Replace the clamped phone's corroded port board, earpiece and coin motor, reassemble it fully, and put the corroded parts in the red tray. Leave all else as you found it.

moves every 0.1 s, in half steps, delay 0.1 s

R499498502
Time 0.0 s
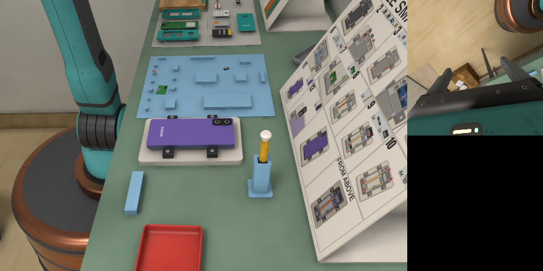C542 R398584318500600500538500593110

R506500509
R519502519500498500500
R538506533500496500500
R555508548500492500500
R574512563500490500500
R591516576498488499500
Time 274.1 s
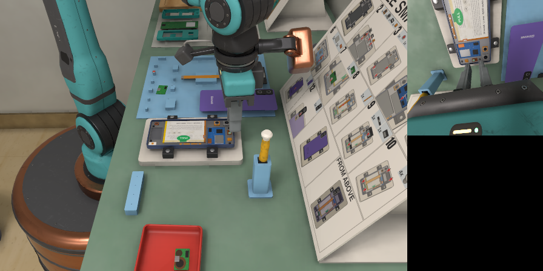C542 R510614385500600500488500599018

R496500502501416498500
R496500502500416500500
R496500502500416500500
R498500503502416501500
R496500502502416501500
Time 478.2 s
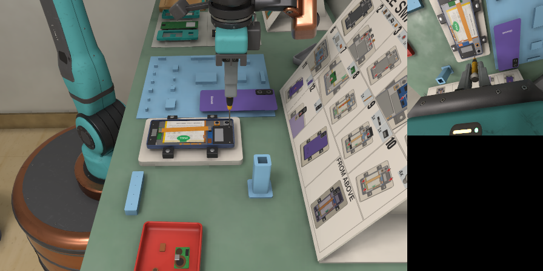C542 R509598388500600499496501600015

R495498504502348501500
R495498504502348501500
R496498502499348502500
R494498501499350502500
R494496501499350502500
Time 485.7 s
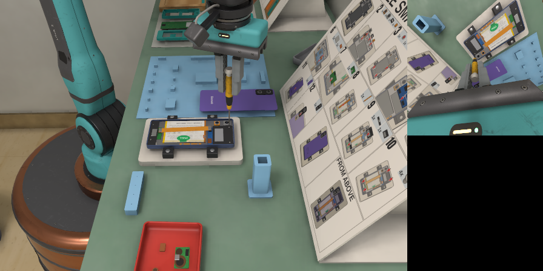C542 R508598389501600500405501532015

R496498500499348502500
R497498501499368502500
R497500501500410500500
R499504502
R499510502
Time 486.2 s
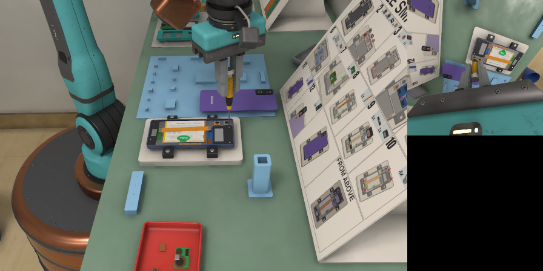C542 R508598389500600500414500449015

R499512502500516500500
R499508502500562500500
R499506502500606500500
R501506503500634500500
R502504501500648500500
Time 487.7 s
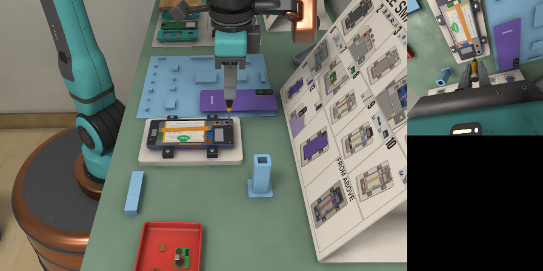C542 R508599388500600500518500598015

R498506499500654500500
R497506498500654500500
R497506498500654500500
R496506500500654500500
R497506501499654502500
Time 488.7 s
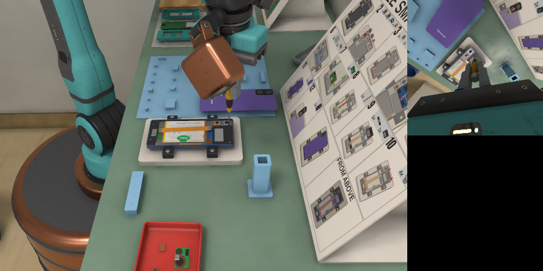C542 R508599388500600500580500440015

R496504502500654500500
R498504503502652501500
R498504503502652501500
R498504503502650501500
R498504503500618500500
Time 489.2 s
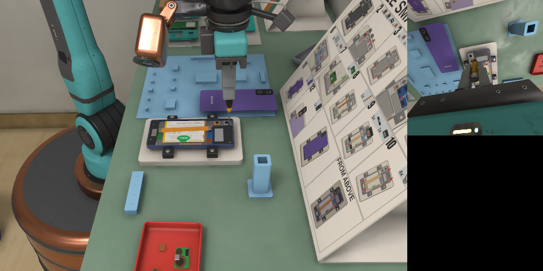C542 R508599388500600500492500400015

R499504502500574500500
hold
hold
hold
hold
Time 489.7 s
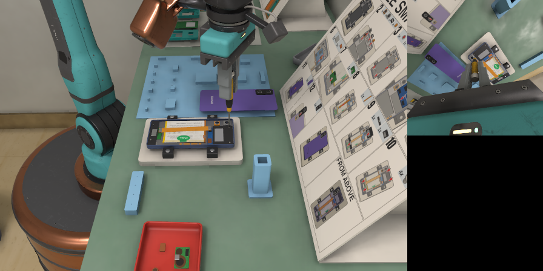C542 R508599388500600500452500412015

R497496501
R498490499500494500500
R498488499500456500500
R498488499500412500500
R498492499500374500500
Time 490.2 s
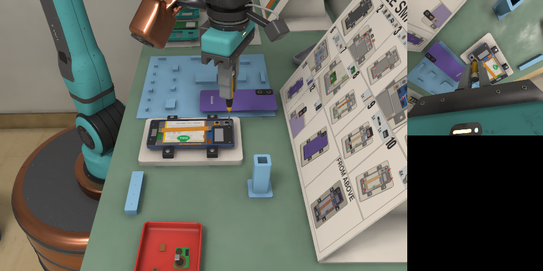C542 R508598388500600500461500408015

R498496499500358500500
R500498500498352499500
R500498500498350499500
R502498501498348499500
R502496501500348500500
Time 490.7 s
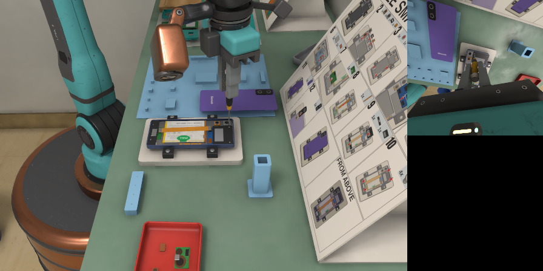C542 R508598388500600500551500414015

R502498501500348500500
R502498501500348500500
R502498501501348498500
R501498503501348498500
R501496503501348498500
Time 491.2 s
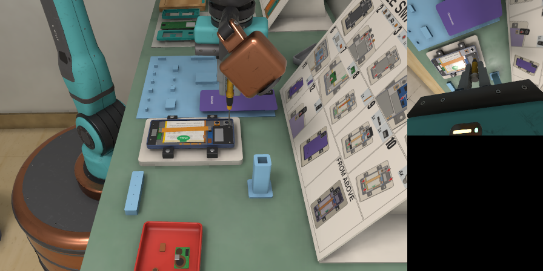C542 R508598388499600500600501499015

R500498504501348498500
R500498504501348498500
R500498504501348498500
R498498503500348500500
R498496503500348500500
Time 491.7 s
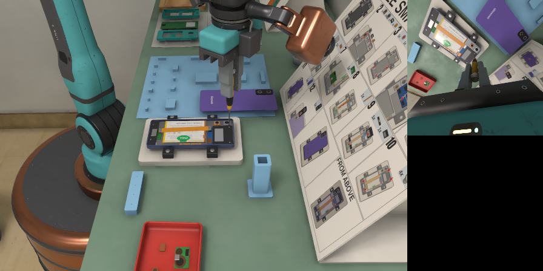C542 R509598388500600500554500584015

R498498503500348500500
R498498503500348500500
R496498502500348500500
R496498502500348500500
R496498502502350501500
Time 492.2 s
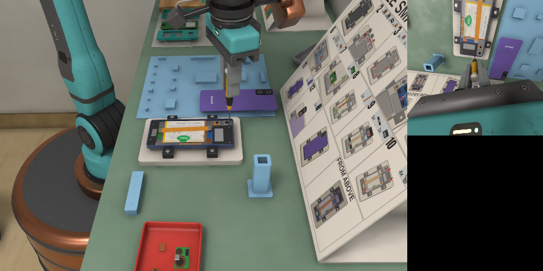C542 R508598389500600499457501590015

R496498502502350501500
R496498502502350501500
R494498501500348500500
R494498501500348500500
R496498500499348502500
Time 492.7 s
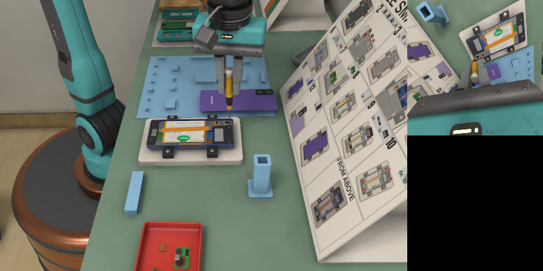C542 R508598389501600500401501512015

R496498500499368502500
R498500499499410502500
R497504501
R499510502
R499512502500516500500
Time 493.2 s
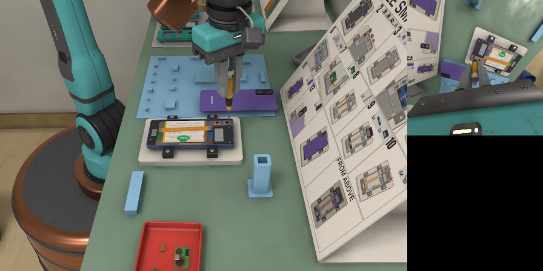C542 R508598388500600500416500446015

R501508503500562500500
R501506503500606500500
R501506503500634500500
R501506503501646498500
R502506501501652498500
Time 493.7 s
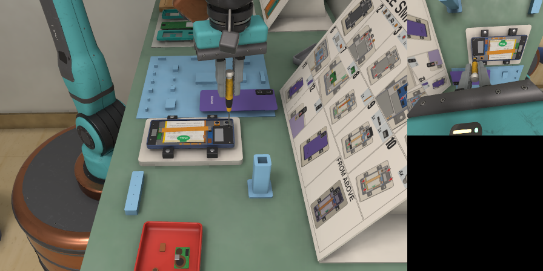C542 R508599389499600500400499494015

R502506501501654498500
R502506501500654500500
R500506500500654500500
R500506500498652499500
R500506500498652499500
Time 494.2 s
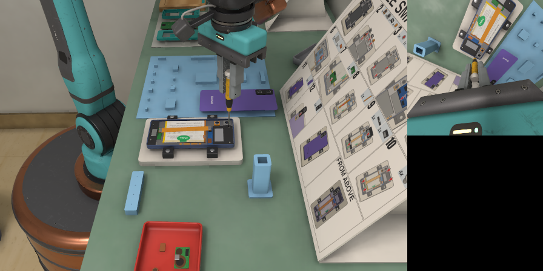C542 R508599389499600500442499581015

R500506500498652499500
R500506500498654499500
R498506499499654497500
R498506499499654497500
R498506499500652500500
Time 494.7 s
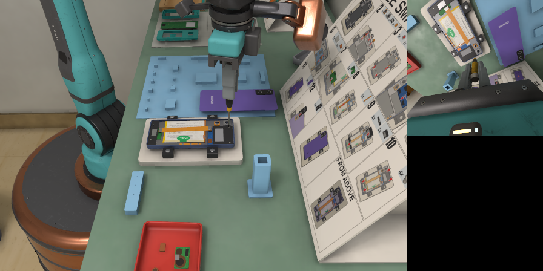C542 R508599388500600500538500593015

R498506499500652500500
R498506499500652500500
R497506498500654500500
R496506500500654500500
R497506501500654500500
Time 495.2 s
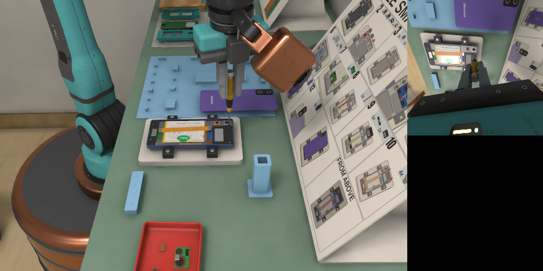C542 R508599388500600500599499517015

R497506501499652502500
R497506501499652502500
R497506501500652500500
R496506502500654500500
R496506502500654500500
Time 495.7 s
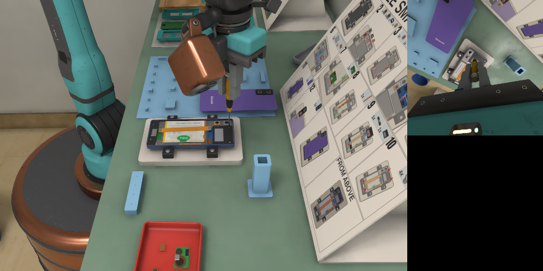C542 R508599388500600500567500425015

R496506502502654501500
R498506503502652501500
R498506503502650501500
R498506503500616500500
R499506502500572500500
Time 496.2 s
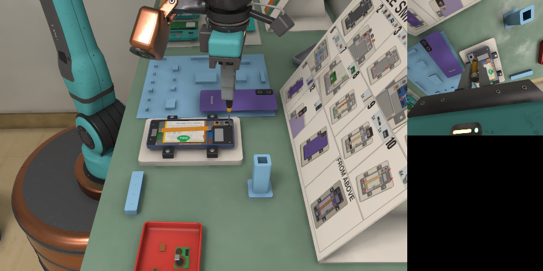C542 R508599388500600500472500404015

hold
hold
hold
hold
R497496501
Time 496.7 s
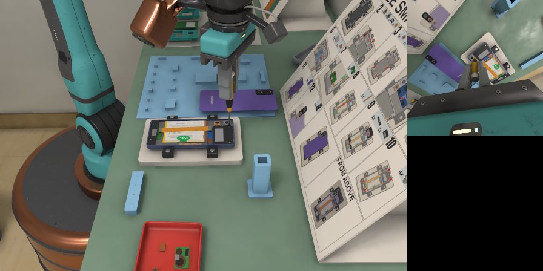C542 R508599388500600500452500412015

R497488501500492500500
R496486500500456500500
R493486500500412500500
R490488501500374500500
R486492500500356500500
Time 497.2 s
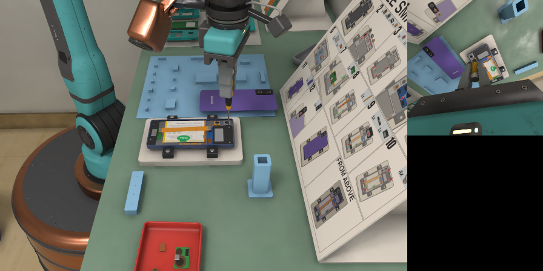C542 R507598388500600500476500403015

R480494502498350499500
R475496503498350499500
R469496504498350499500
R466496505498352499500
R462496504500354500500
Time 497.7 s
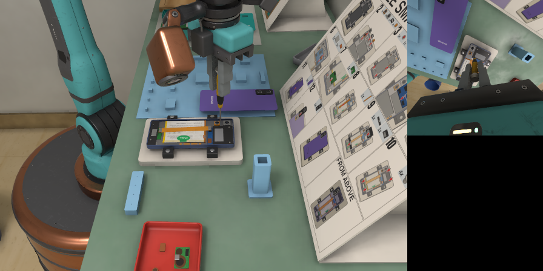C542 R503597388500600500568500427015

R459496505500354500500
R456496506500354500500
R455496507498354499500
R454496506498356499500
R451498507500356500500
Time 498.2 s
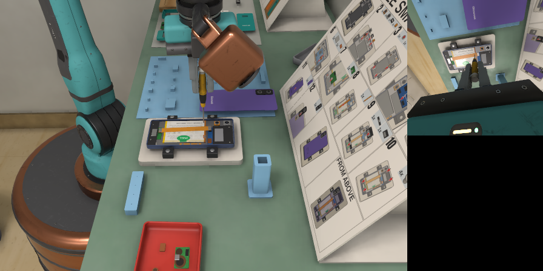C542 R496597389500600500599500515015

R451496507500356500500
R450496509500356500500
R450498509500356500500
R450498509502354501500
R450498509502354501500
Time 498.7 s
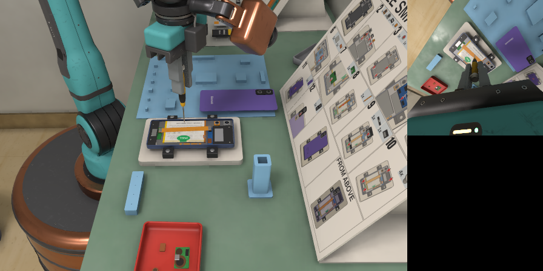C542 R486596390500600499544500590015

R451498507502354501500
R454498506500354500500
R456498506500354500500
R459500505500354500500
R462500504501356503500
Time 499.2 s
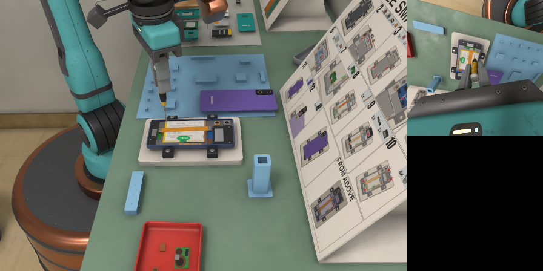C542 R478596391501600500451501587015

R467500503499356502500
R472500504499356502500
R477500502500352500500
R483500501500354500500
R488500500499386502500
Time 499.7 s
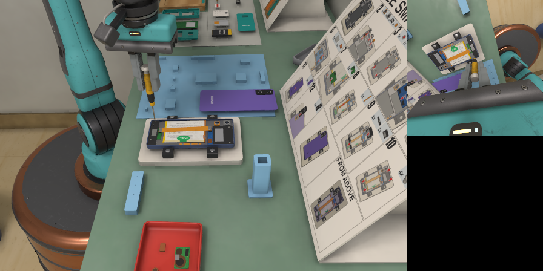C542 R472597392501600500400501508015

R493500500499430502500
R496500500499468502500
hold
hold
R497498501500498500500
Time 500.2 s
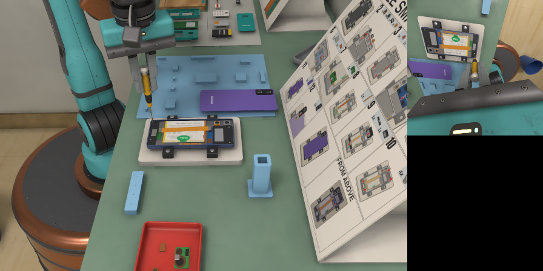C542 R471597392500600500405500468015

hold
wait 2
R499502502
R499504502
R499508502
R499508502
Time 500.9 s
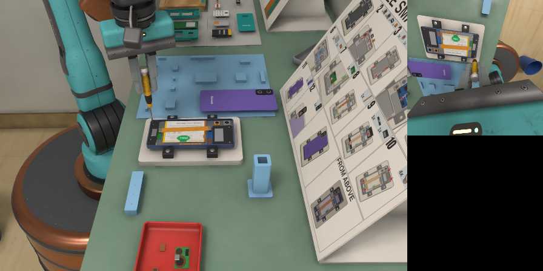C542 R471598392500600500405500467015

R499506502
hold
hold
hold
R499502502500544500500
R499502502500590500500
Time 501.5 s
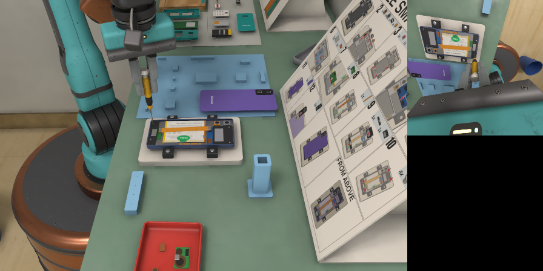C542 R471599392500600500405500467015

R501504503500628500500
R502504501501644498500
R502504501501650498500
R500502500501652498500
R500504500501654498500
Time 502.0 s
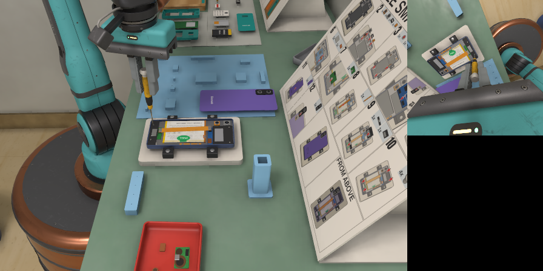C542 R472599392500600500408500539015

R500504500500654500500
R500504500500654500500
R500502500500652500500
R500502500500652500500
R498504499500652500500
